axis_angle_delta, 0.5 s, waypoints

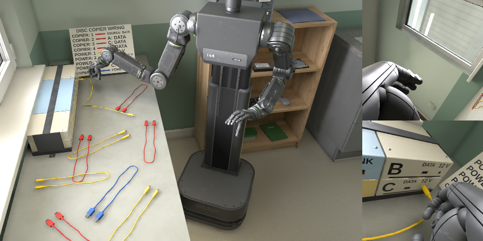R 112 -706 879, 22 -9 -97, -32 -95 1, 13, tips 14 21 91, 14 57 92, 5 36 62, -8 34 55, -18 33 50. L 337 104 936, 82 -28 -49, -37 40 -84, 81, tips 13 10 103, 18 -89 104, 3 -90 105, -11 -90 102, -24 -88 86. Base. Camera 1383 248 1783, -74 -26 -62, -34 94 1

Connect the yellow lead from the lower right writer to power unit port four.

right position: 4.5 8.1 0.1; rotation: 0.00 0.01 1.00 35.2; gripper: 1.3; thumb: 0.0 0.0 0.0; index: 0.0 0.0 0.0; middle: 0.0 0.0 0.0; ring: 0.0 0.0 0.0; little: 0.0 0.0 -0.1
left position: 0.0 0.0 0.0; rotation: -0.75 -0.64 -0.16 0.1
base: 0.0 0.0 0.0
